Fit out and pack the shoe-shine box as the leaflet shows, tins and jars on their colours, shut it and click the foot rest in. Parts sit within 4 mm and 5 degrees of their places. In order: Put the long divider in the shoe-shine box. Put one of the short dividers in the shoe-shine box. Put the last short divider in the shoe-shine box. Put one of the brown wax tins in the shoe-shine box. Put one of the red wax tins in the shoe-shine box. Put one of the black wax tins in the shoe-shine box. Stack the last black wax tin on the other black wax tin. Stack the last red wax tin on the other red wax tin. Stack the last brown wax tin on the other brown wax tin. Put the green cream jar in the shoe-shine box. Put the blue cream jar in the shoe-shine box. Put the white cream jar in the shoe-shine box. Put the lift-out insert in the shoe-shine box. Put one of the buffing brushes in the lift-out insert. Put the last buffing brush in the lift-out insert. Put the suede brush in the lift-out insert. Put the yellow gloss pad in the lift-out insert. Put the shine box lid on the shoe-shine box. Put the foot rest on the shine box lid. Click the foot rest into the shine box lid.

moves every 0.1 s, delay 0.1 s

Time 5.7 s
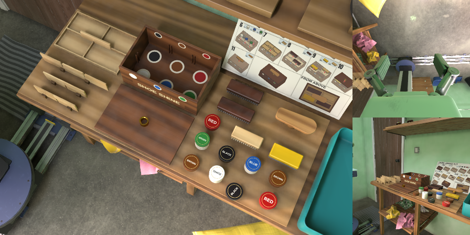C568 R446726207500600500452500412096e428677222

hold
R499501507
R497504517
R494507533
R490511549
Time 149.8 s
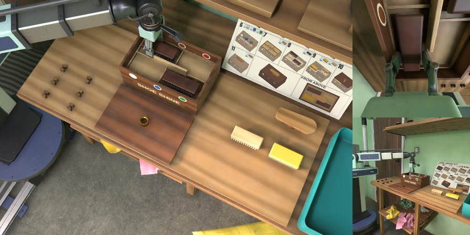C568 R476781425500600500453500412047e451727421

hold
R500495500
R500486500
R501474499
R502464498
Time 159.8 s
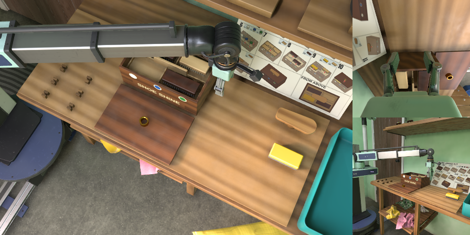C568 R531773383507600496452500412060e501718389

R548514448498500496500
R548514449498500496500
R548513449498500496500
R548513449498500496500
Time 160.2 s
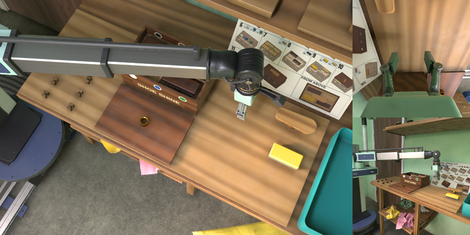C568 R547778365511599494452500412060e515722374

R548514448497500496500
R548514449498500496500
R547514451498500495500
R541511457498500496500
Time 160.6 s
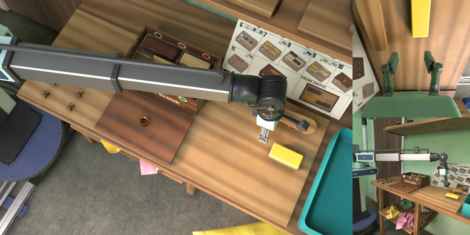C568 R563782348515599492452500412060e528727359

R532509466498500497500
R521506477
hold
hold
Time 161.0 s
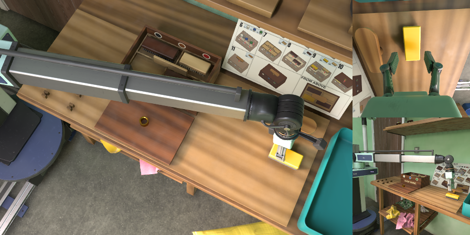C568 R573785337518598490452500412060e538730349

hold
hold
R500508500
R500515500500500499500
R500524499
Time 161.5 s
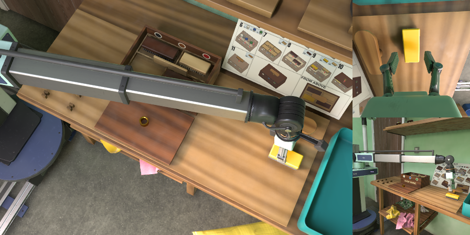C568 R573786336518598490452499412060e539731348

R500527499
R500525499
R499522500
R500514500
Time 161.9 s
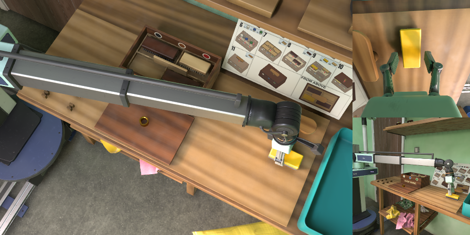C568 R573794336519598490452500412060e538738347

R500507500
hold
hold
R500500500500500500471
hold
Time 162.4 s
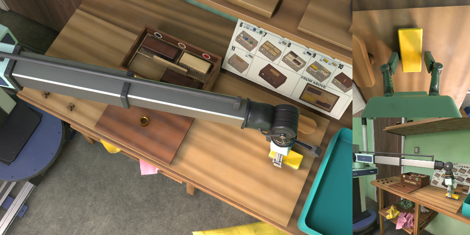C568 R573798336519598490452500412060e538742347

hold
hold
hold
hold
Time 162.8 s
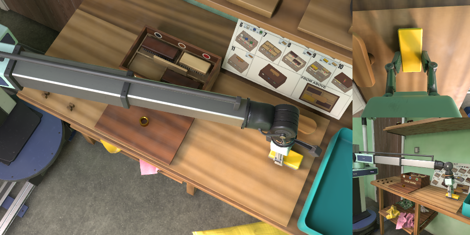C568 R573797336519598490452500412045e538742348

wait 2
R500490500
R499477500
R497460502
R492449505
R484446511
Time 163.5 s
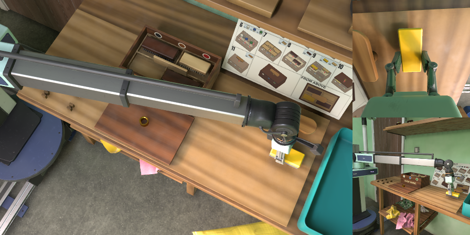C568 R573791336519598490452500412045e538736348

R474448517
R462458524
R453469530
R446480534
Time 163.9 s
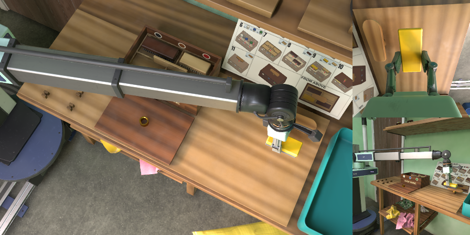C568 R566774341519598490452500412045e531721352

R443488536
R441494537
R440496537
R440496538
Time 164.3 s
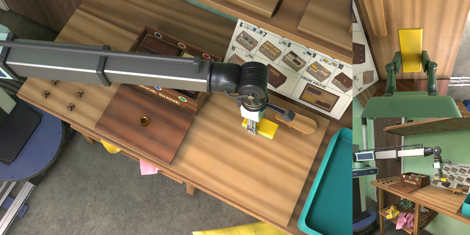C568 R547769353519598490452500412045e512716364

R441496537
R441496537
R441496538
R440496538
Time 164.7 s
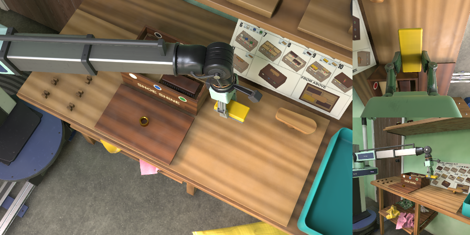C568 R528768366519598490452500412045e493715376

R440496538
R441496538
R441496537
R441497537
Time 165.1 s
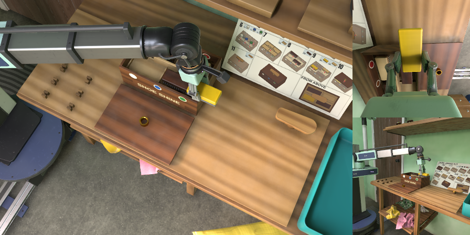C568 R511766378519598489452500412045e473714387

R440497537
R440499538
R441501537
R443504536
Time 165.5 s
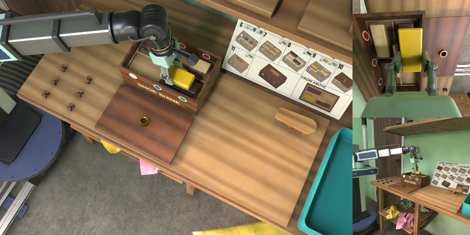C568 R489765392519598489452500412045e453714399

R446505534
R455506528
R466505521
R481503512
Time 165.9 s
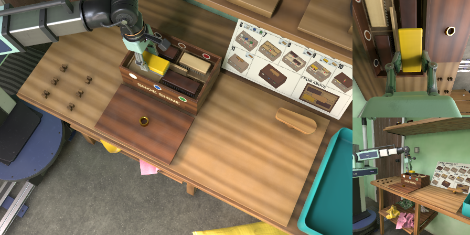C568 R471767404519598489452500412045e436716409

R491502506
hold
hold
hold
